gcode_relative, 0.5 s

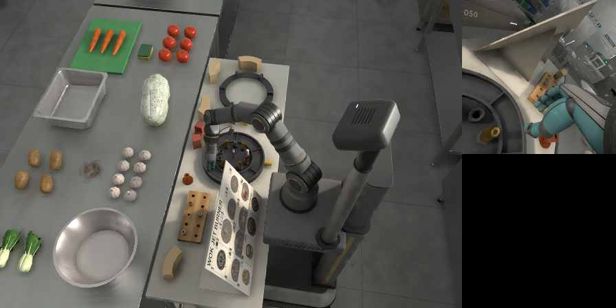R 425 -114 101, 0 0 -100, 2 100 0, 33, tips 12 16 105, 17 61 105, 4 62 105. Base. Camera 181 781 1560, 10 -55 -83, -99 -16 -1

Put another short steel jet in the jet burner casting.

G91 G1 X51.2 Y119.6 Z-14.9 A0.0 B-0.2 C11.8 S32.4
